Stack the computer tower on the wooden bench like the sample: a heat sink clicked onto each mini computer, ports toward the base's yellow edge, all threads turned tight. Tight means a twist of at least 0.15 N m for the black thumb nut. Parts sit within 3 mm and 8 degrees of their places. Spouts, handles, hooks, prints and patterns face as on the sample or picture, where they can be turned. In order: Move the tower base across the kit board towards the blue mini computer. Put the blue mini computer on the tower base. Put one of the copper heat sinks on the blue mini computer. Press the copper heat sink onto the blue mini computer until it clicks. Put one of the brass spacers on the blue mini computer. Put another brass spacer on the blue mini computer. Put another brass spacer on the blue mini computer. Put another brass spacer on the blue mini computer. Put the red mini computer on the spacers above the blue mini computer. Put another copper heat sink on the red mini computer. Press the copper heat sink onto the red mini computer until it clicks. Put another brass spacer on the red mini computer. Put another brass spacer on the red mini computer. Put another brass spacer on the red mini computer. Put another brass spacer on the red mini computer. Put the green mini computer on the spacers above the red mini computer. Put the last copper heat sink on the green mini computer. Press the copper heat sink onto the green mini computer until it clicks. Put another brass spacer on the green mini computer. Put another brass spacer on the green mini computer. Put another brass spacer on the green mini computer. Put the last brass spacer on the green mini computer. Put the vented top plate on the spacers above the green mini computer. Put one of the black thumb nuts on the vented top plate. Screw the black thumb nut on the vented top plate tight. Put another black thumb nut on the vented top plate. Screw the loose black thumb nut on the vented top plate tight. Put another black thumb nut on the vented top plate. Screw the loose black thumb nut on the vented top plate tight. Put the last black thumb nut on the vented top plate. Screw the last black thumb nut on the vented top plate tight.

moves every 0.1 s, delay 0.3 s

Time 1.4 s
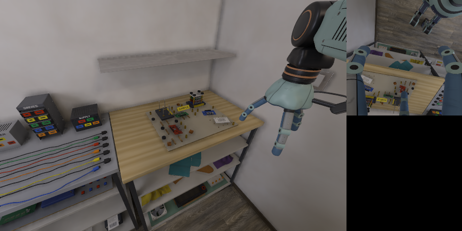C534 R575562325500600499401500484142t500418647i571541647m429541647e551511242

hold
B501499501
B505496503
B511491505
B516486508
B521482511
B526478514
B530475516
B533473517
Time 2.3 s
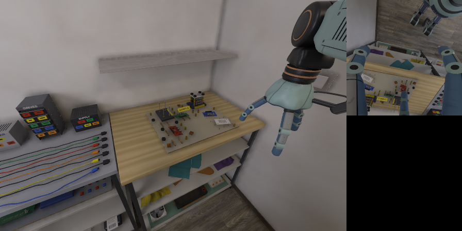C534 R575562325500600500401500484142t500418647i571541647m429541647e551511243

B535470518
B538467520
B541465522
B544464523
B543465522
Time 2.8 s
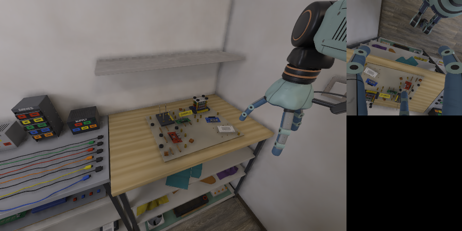C534 R575562325500600500401500484142t500418647i571541647m429541647e553511245

B543465523
B543464523
B542465522
B540467520
B537469519
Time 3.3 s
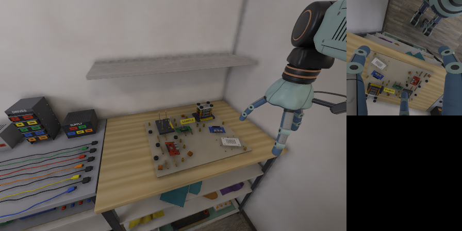C534 R575562325500600500401500484142t500418647i571541647m429541647e553511246

B534472518
B531474517
B527477515
B522481512
B518485509
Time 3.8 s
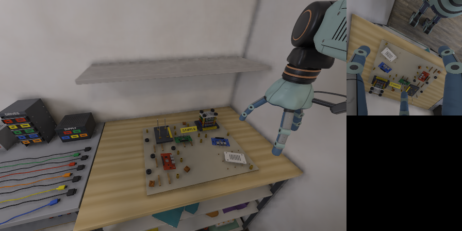C534 R575562325500600499401500484142t500418647i571541647m429541647e551511242

B513489506
B508493504
hold
hold
hold
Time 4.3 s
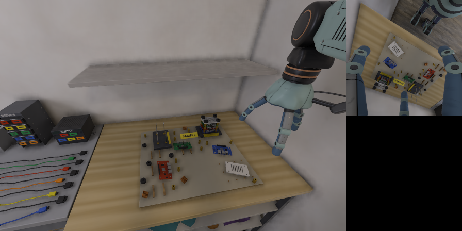C534 R575562325500600499401500484142t500418647i571541647m429541647e551511242

hold
hold
hold
hold
hold
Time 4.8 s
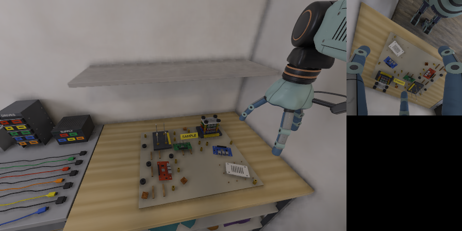C534 R575562325500600500401500484142t500418647i571541647m429541647e551511242

R500501500
Re500494499
Re501490499
Re501489499
Re501489499
Re501486499
Re501484499
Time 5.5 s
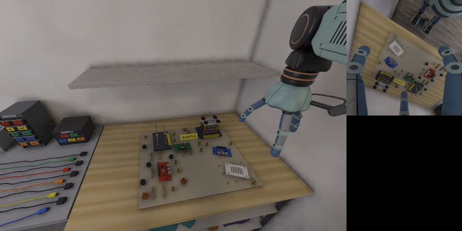C534 R575565325500600499401500484142t500418647i571541647m429541647e551510243

Re501483499
R500501500e501482500
Re501480500
Re501480501
Re501480501
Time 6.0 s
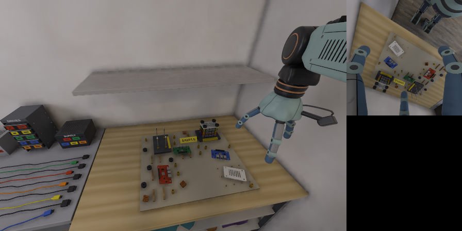C534 R575573326500600499401500484142t500418647i571541647m429541647e552509243

Re501480502
Re501479502
Re501479503
Re502479504
Re502478504
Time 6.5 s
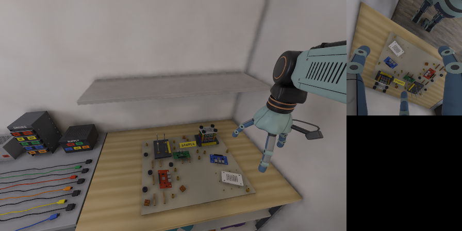C534 R575584327500600499401500484142t500418647i571541647m429541647e552510244

Re502477505
Re502478505
Re502481505
R500499500e502485504
Re501489503
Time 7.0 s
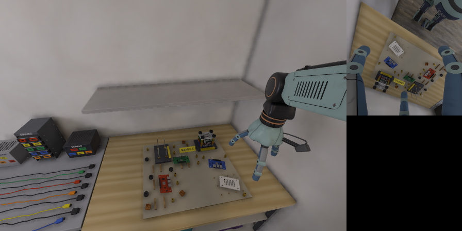C534 R575597328500600500401500484142t500418647i571541647m429541647e553509248

Re501492503
hold
hold
R500499500
hold
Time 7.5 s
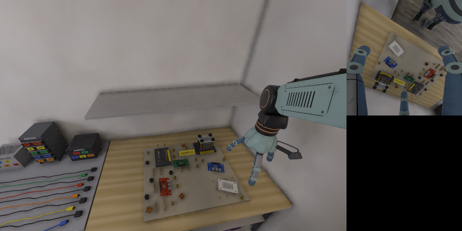C534 R575603328500600499401500484142t500418647i571541647m429541647e554510250

hold
hold
hold
R493504506501496500500t500505500i496498500m504498500
R484508513502492500500
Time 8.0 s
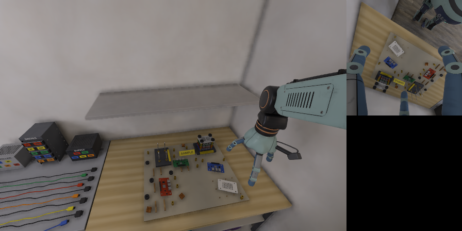C534 R575603328500600499401500484142t500418647i571541647m429541647e554510250

R476513520503488500500t500504500i496498500m504498500
R471516525505485500500t500502501i496498501m504498501
R467518528505483500500t500514503i482489504m518489504
R466519528505483500500t500504501i494496502m506496502
R467519528506483500500t500513502i482489502m518489502
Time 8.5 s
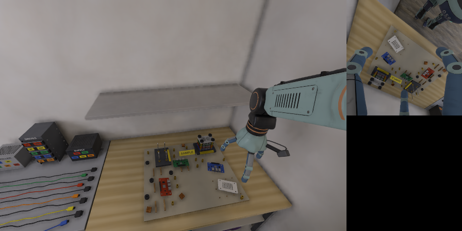C534 R567608335500600503404501471137t500423647i566538647m434538647e554511255

R467518528506483500500t500493498i509505497m491505497
R466518528506483500500
R466519528506482499500
R467519528505482499500
R467518528505483499500
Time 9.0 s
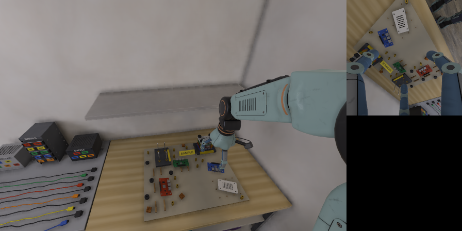C534 R548618351499599512419506442116t500430649i556532649m444532649e552514269

R467518528506483499500
R466519528506483498500
R467519528506484498500
R467519528506484498500
R467519528507483497500
